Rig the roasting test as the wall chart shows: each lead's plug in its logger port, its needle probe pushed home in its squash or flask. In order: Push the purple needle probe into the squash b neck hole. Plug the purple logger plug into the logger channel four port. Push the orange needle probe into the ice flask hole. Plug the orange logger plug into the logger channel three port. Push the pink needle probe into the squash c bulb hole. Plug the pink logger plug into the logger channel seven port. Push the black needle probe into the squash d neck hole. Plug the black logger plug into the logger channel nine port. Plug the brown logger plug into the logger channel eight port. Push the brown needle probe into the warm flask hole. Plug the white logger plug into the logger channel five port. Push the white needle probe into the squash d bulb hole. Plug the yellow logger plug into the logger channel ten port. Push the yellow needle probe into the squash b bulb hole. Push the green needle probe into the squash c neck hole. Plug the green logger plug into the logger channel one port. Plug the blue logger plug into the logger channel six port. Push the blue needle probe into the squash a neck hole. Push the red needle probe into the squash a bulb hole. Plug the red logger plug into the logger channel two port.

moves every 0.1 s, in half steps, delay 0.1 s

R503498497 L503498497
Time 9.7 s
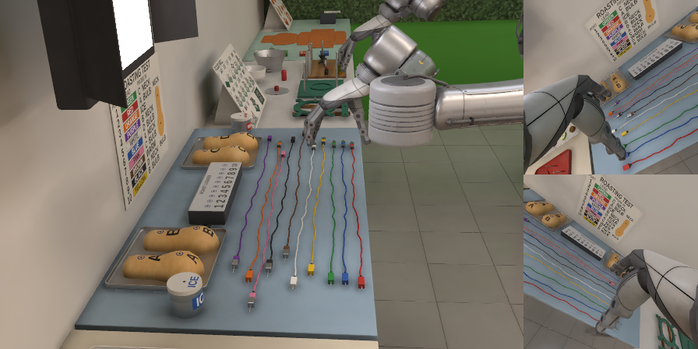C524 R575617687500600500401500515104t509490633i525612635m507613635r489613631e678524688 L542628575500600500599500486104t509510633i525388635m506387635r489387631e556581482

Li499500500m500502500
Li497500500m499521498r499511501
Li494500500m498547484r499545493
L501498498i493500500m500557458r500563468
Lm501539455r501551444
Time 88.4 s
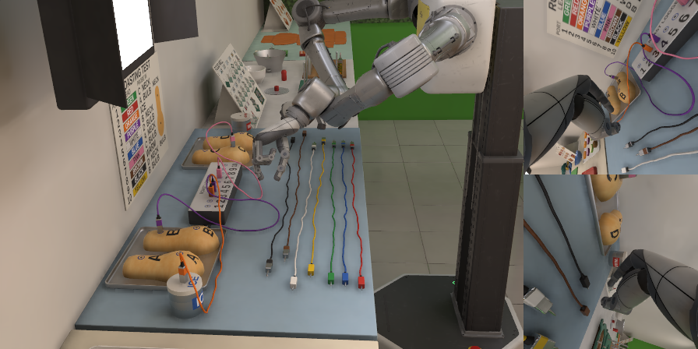C524 R526686765511563577401500514013t515530634i516571635m507547580r489544571e544598792 L502662598492582444600507496012t515470634i516429636m507453580r489456571e578583559

R496508492502500501500e493500478 L498518401474506497500
R498506495504500500500e490490471 L499530412474506497500
R495506496e491490473 L498540425477506498500
R494504498e493492478 L499548440484504498500
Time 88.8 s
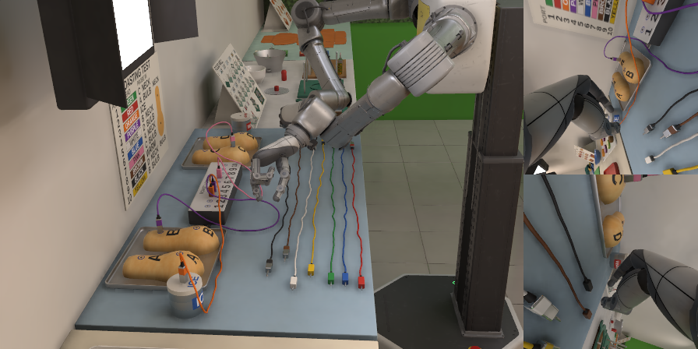C524 R525688763511561578401500514013t515530634i516571635m507547580r489544571e543597788 L501666579491572431600504491012t515470634i516429636m507453580r489456571e582582557

R497504497502500501500e496498483 L501554451485504499500
R501502498e497500486 L500560460487504500500
R500502500e499506491 L501564464488504498500
R500502500500502500500e500504496 L501564464490502498500
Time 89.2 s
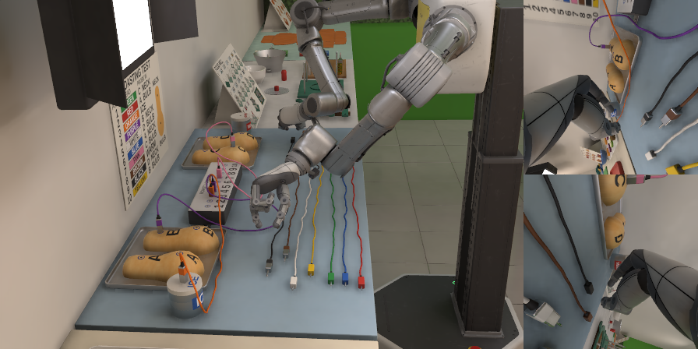C524 R524689763511560579401500514013t515530634i516571635m507547580r489544571e542597784 L500680568490564424599501488012t515470634i516429636m507453580r489456571e581590557

L500552472491502501500
R502500501 L501536481494502500500
L503518491
hold
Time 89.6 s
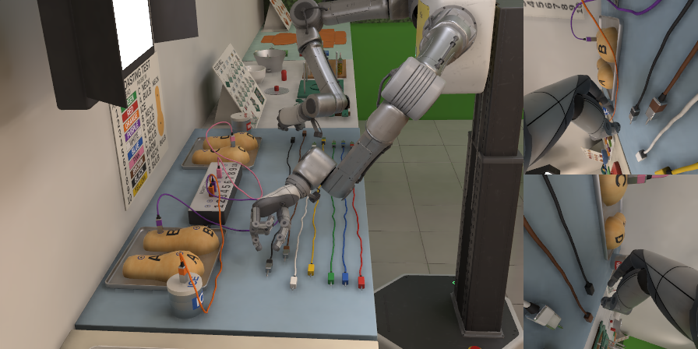C524 R524689762512560579401500515013t515530634i516571635m507547580r489544571e542597784 L499688563490560421599500487012t515470634i516429636m507453580r489456571e580595558

hold
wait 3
L501496503
L503494503
hold
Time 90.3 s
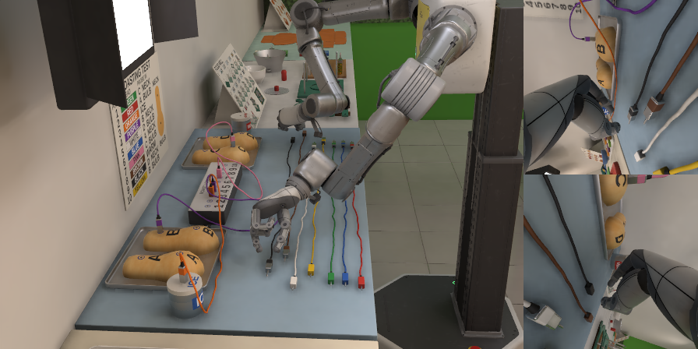C524 R524689762512560579401500515013t515530634i516571635m507547580r489544571e542597784 L500689563489560421599500487012t515470634i516429636m507453580r489456571e580596558

hold
L501498503
hold
R501506503503500499500 L502504501497500501500e489506507
R501516503 L501516498496498500500e483518511
R501528503503500499500 L501530498496498500500e482530513
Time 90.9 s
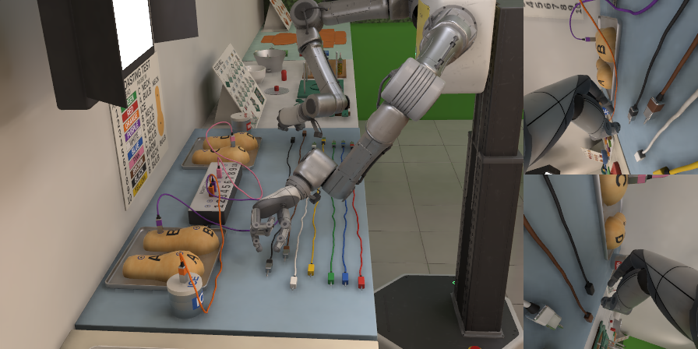C524 R524690762512560579401500515013t515530634i516571635m507547580r489544571e542597784 L500689563489560421599500487012t515470634i516429636m507453580r489456571e579596559

R501538503504502500500 L501540498496498500500e482538515
R500538500 L502538501
R502534501504500501500 L502532501
R501520503502500501500 L502520501
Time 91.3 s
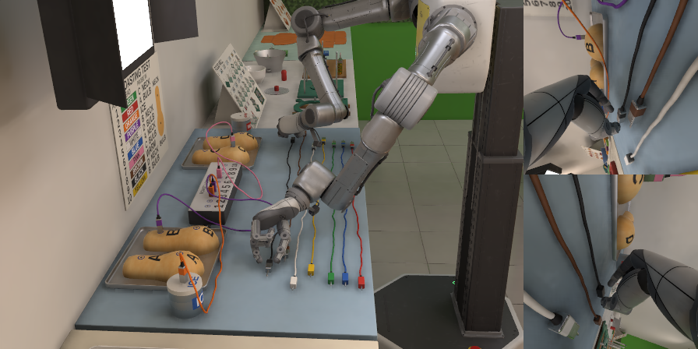C524 R524697762514557581401501516013t515530634i516571635m507547580r489544571e542604780 L499697562490558419599500488012t515470634i516429636m507453580r489456571e576602561

R504508501
hold
hold
hold
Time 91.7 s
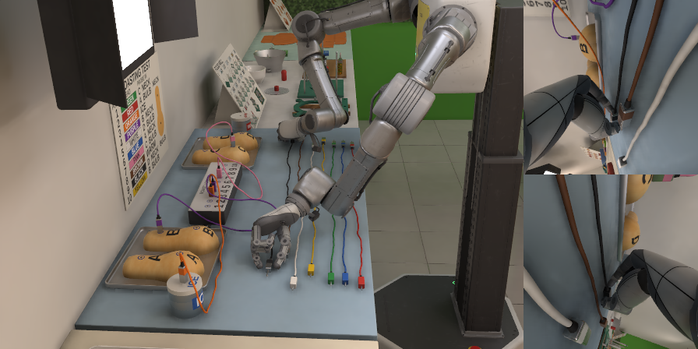C524 R524700763514557581401500516013t515530634i516571635m507547580r489544571e542606779 L499700562490558419599500488012t515470634i516430636m507453580r489456571e576604562

Rt500503500i500496500 Lt500497500i500504500
Rt501505500i500495500 Lt501495500i501506500
Rt501505500i501495500 Li501506500
Rt501504500i501494500 Lt501496500i501507500
Rt501504500i501494500 Lt501496500i501507499
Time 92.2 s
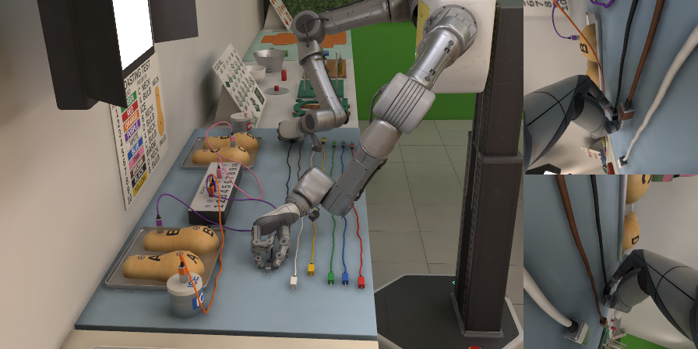C524 R524700763513557581401500516006t516535634i517567636m507547580r489544571e542606780 L499700562490558419599500488006t516465634i517434636m507453580r489456571e576604562

Rt501504500i501494500 Li501508499
Rt500501500i500497499 Lt500497499i501507498
Rt501508497i502489496m500500499r500500499 Lt501488496i503514495m500500497r500500498
Rt501517494i503481493m500500496r500500497 Lt502480493i504522491r500500497
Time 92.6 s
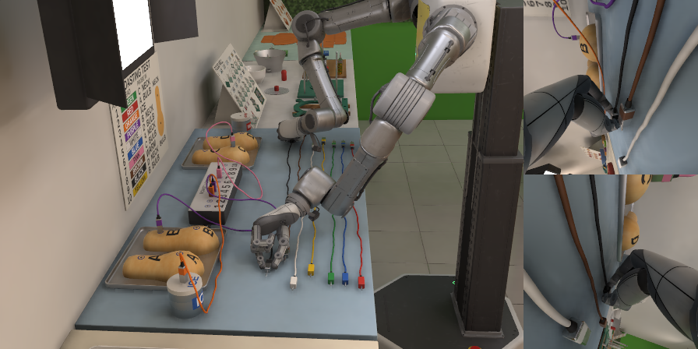C524 R524699762513557581401500516003t516537635i517564636m507547580r489544571e542606779 L499700562490558419599500488003t516464635i517437636m507453580r489456571e576604562

Rt502516494i503484494 Lt502477491i504523490m500500496r500500497
R501492498t501518494i503482493m500500496r500500497 L504494506t502478492i504524490m500500497r500500497
R499478491t501515495i503484494m500500497r500500497 L504484512t502478492m500500497r500500497
R496458482t501509497i502490496m500500497r500500497 L504468518t502479492m500500497r500500497
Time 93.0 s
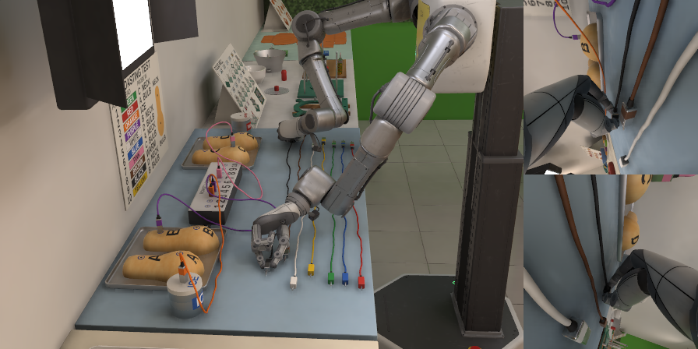C524 R524699762513557581401500516001t516538634i517562636m507547576r489544568e542606779 L499699562490557419599500488000t517462634i520438636m507453576r489456568e576604562

R496442471497500501500t501509497i502490497m500500497r500500497e489456485 L505446527502500501500t502482494i501520492m500500497r500499497
R489432460489500502500t501510497m500500497r500501497e484426475 L508440535511500500500t501488496i500513495m500500497r500499497
R480432450478500502500t501511497m500500497r500501497e488420487 L508446535523498500500t502489497i502512496m500500497r500499497
R470434444468500505500t501513496i502487495m500500497r500501497e497434509 L510458531530496500500t502487496i503515495m500500497r500499497
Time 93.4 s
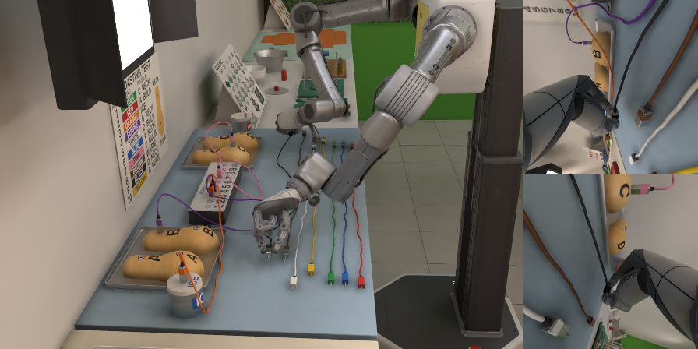C524 R522689756513560579401500516001t516537634i518562636m507547572r489544564e540596777 L500690567490560421599500488001t516463634i517438636m507453572r489455563e577598560

R468440443464500506500t501511497i501489496m500500497r500501498e502448524 L508468531534494500500t502484495i503517494m500500497
R467442445462500505500t501511497m500501498e502454529 L508472531534494500500t502486496i502514495m500499498r500499499
R467442445460500504500t501513496i502487495m500501498r500501499 L510476529534496500500t502489497i501511496m500499498r500499499
R465438444462500505500t502516495i503485494 L509472527535496503500t502488497i501512496m500499499
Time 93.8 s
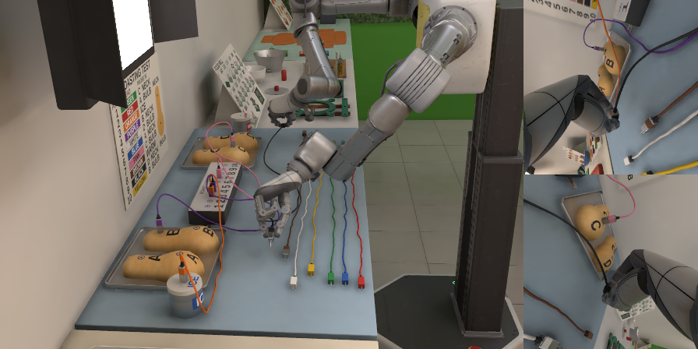C524 R515677743510578562401500516002t516537634i517562636m507548569r489546561e540584780 L502685574493577437600503492002t516463634i518439636m507452569r489454561e582590557

R467442445462500505500t502518494i503483493 L510476525536496501500
R467444445461500507500t502520492i503481492 L510476525536496501500t502486496i502514495
R467444445459500506500t502522492i503479491 L509476527534496500500t503484494i503517493
R466448447461498507500t502522492 L509476527534496500500t503482493i504519492
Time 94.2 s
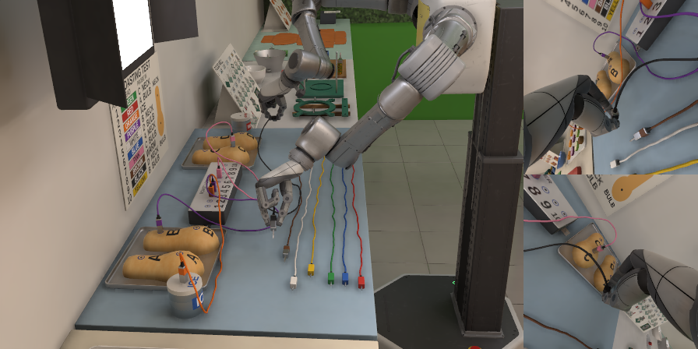C524 R507665730507592539401501516001t516538634i518562635m507548568r489546560e542578787 L504680581494591458600505496002t516463634i517438636m507451568r489454560e588583554

R462454447461498507500t502522492 L507476526536496501500t503479492i504521491
R458462448461500507500t502522492 L510478525536496501500t503482494i503518493
R453468448459500506500t502522492 L511480523534496500500t503480493i502521491
R449476449459500506500t502522492 L510478525533496502500t504478492i502523490
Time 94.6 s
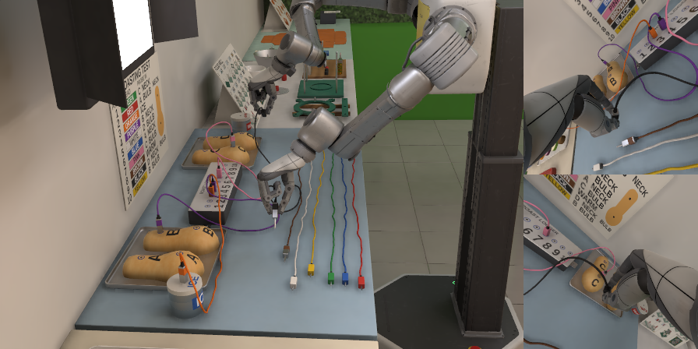C524 R498656717503599512401501515001t516538634i517562635m507548567r489546560e543578791 L505676587495598482600505500002t516463634i520439636m507451568r489454560e593577553

R444486449461500507500t502522492 L509478527536496501500t504478492
R442494450461500507500t502522492 L510480525536496501500
R437500451459500506500t502522492 L510480525536496501500
R435504452459500506500t502522492e498556489 L510480525534496500500
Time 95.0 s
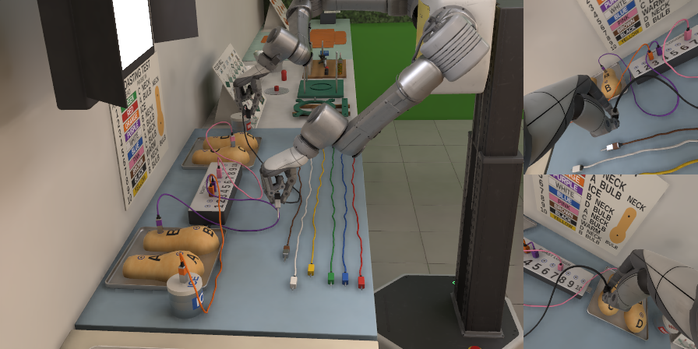C524 R486652705499599484401501514001t516538634i517562635m507548567r489546560e543584792 L507672593495600507600505504001t516463634i517439636m507451568r489454560e598574552

R435504452460500509500t502522492e499556485 L510480525534496500500
R436512453460500509500t502522492 L510482525535494503500t504481493i503519492
R441530457463500508500t502522492 L510482525535494503500t504479492i504521491
R457552467470500506500t502522492 L512484526534496500500t504477492i504522491
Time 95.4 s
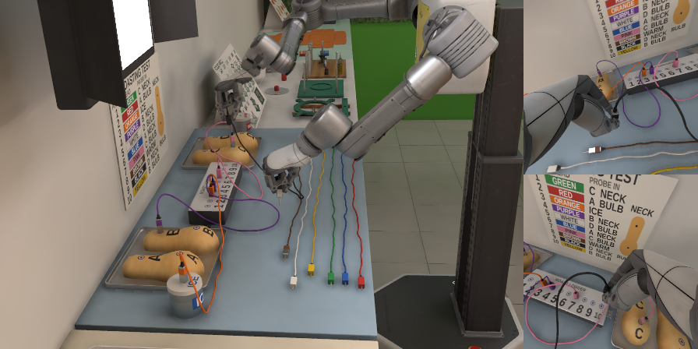C524 R472653693495591458401501513001t516538634i517562635m507548567r489546560e543595789 L508668599494595532600503509002t516463634i517439636m507451568r489454560e601572552

R477572483479500505500t502522492 L512486526534498500500
R493576495488500504500t502522492e513574481 L511488521530498500500i502523490
R500562500492502504500t502522492e512554485 L510490512521498501500
R504540500t502522492e509536488 L506490507513498500500t504482493i500521491
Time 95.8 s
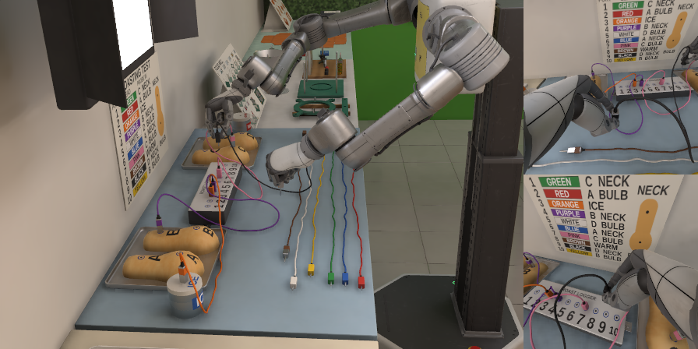C524 R465665687494583445401501513001t516538634i517562635m507548567r489546560e545611785 L510665605493585552599501512001t517462634i521438636m507451568r489454560e607579550

Rt502518493i503482493e503520491 Lt504484494i498519492
Rt501512496i502489496m500501500 Lt504491497i497512495
Rt501509497i502491497 Lt505490497i500511496
Rt501510497 Lt505489497i502510497
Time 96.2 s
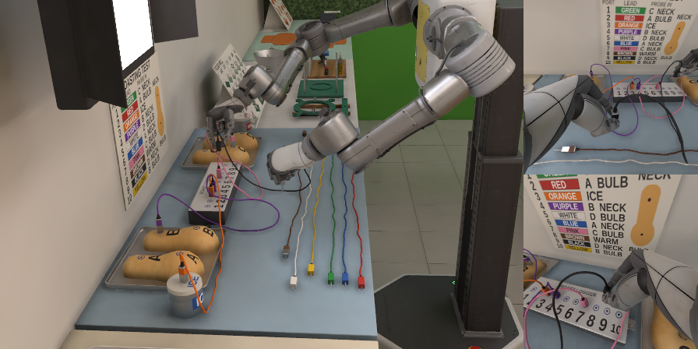C524 R465670687492582443401500513002t516538634i517562635m507548567r489546560e546615784 L510664606493582557599500513002t516463634i517438636m507451568r489454560e609581549

Rt501509497i501490497 Lt505489497
Rt501510497 Lt505489497
L506498502t505490497
Lt505490497i501512496
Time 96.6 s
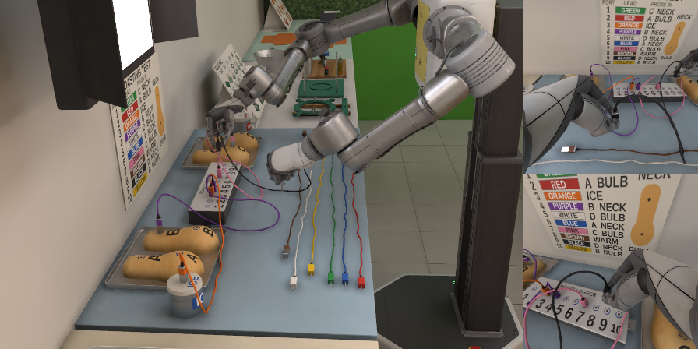C524 R465670687492582443401500514002t516538634i517563636m507549567r489546560e546615784 L510664606493582557599500513002t516463634i518437636m507451568r489454560e609582549

Lt505490497
Lt505490497
Lt505490497
Lt505490497
Lt505490497
R504510501499500502500 Lt505490497
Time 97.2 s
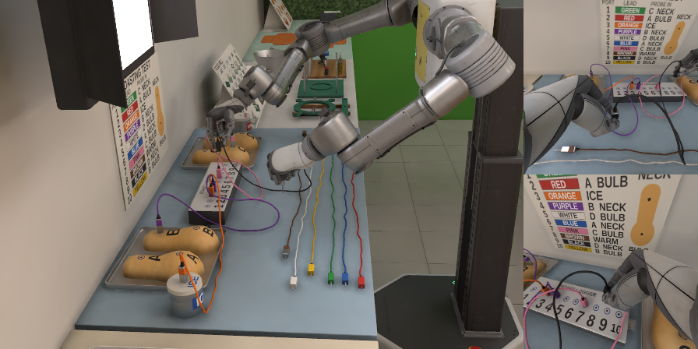C524 R465670687492582443401500514002t516538634i517563636m507549567r489546560e546615784 L510664606493582557599500513002t516463634i517437636m507451568r489454560e609582549

R506524502499500504500t501509497 Lt505490497
R508536501497500507500t501510497i502488496 Lt505490497
R508542501497500509500t501509497i502490496 Lt505490497
R513534500t501511497i502489496 Lt505490497
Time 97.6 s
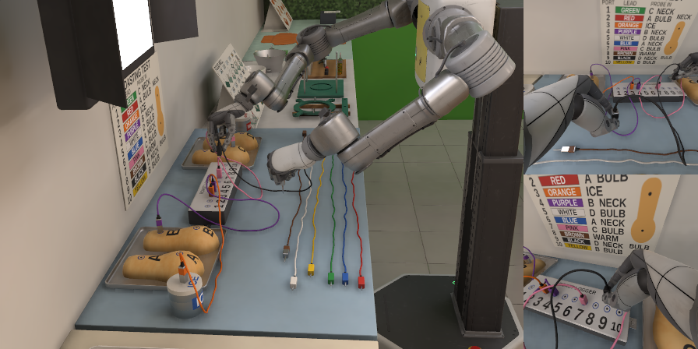C524 R466676687490581442401497513002t516537634i517563636m507549567r489546560e549624784 L510664606493582557599500513002t516463634i517437636m507451568r489454560e609582549

R515520499t501513496i502487495 Lt505490497
R513506499497500501500t501510497i501490497 Lt505490497
Rt501510497 Lt505490497
Rt501510497 Lt505490497
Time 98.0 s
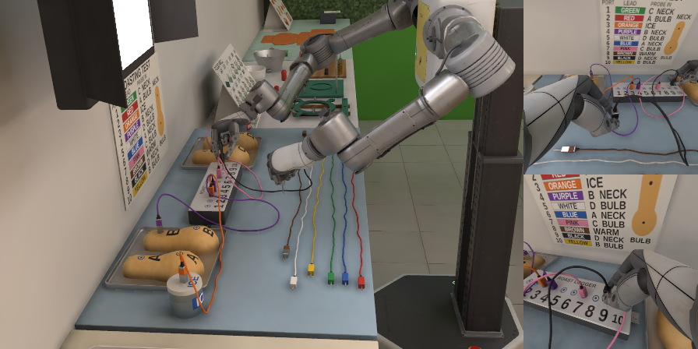C524 R467680686488580442401495514002t516537634i517563635m507549567r489546560e551627784 L510664606493582557599500513002t516463634i517437636m507451568r489454560e609582549

R501498503t501510497 Lt505490497
Lt505490497
Lt505490497
Lt505490497
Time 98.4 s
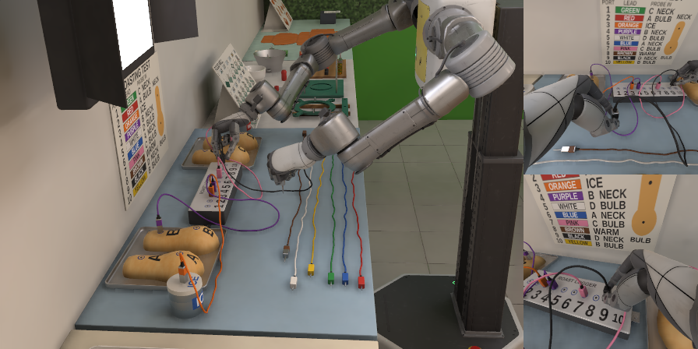C524 R467680686488580441401495514002t516537634i517563636m507549567r489546560e551628784 L510664606493582557599500513002t516463634i517437636m507451568r489454560e609582549

Rt501510497 Lt505490497
R504500501t501513496i502487495 Lt505490497
R502502501501500496500t501513496i502486495 Lt505490497
R502506501t501513496 Lt505490497
R502510501t501515495i502485495 Lt505490497
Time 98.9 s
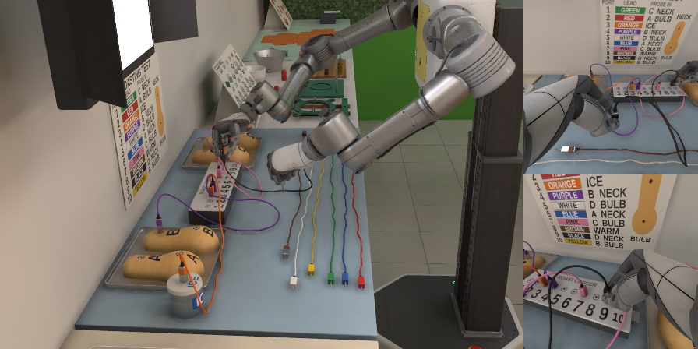C524 R468681686489580441401496514002t516537634i517562635m507549567r489546560e551627784 L510664606493582557599500513002t516463634i517437636m507451568r489454560e609582549

R503518503t501514496i502487496 Lt505490497
R503518503t501514496 Lt505490497
R503520503t501515495i503485494 Lt505490497
R502520501t501517494i503481493e500506487 Lt505490497
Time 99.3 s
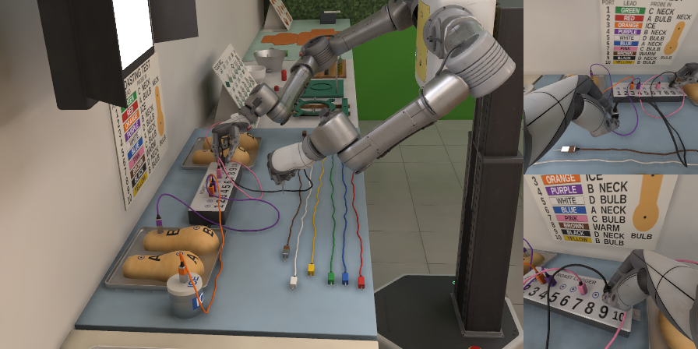C524 R468684686489580442401497513002t517538634i517563636m507549567r489546560e552629782 L510664606493582557599500513002t516463634i517437636m507451568r489454560e609582549

R502520501t502520492i504478491 Lt505490497
Rt502523491i504476490 Lt505490497
R504506501t503525489i504473487 Lt505490497
R504500501t503527488i502469484 Lt505490497
